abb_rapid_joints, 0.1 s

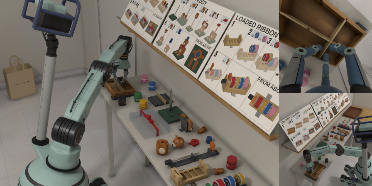R joints -43 48 31 -6 96 -43, 486 433 39, -12 -2 -99, 7 100 -3, 21, tips 0 -19 146, 17 10 146, -13 9 144. Torso joints 8. Base. Camera -404 -1370 1065, 43 76 -48, 87 -49 0
MoveAbsJ [-43.2,48.5,31.5,-5.6,95.6,-43.3], vmax, fine, tool0;
g_MoveTo 20.5;
Set_thumb [0.0,-19.2,146.4];
Set_index [17.0,9.8,145.8];
Set_middle [-13.4,8.7,143.7];
Set_torso [7.6];
Set_base [0.0,0.0,0.0];

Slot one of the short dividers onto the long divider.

MoveAbsJ [-43.2,49.0,28.2,-5.5,98.2,-43.0], vmax, fine, tool0;
g_MoveTo 30.6;
Set_thumb [0.0,-18.9,146.4];
Set_index [19.4,10.7,146.7];
Set_middle [-26.4,12.7,148.7];
Set_base [0.0,0.1,0.0];
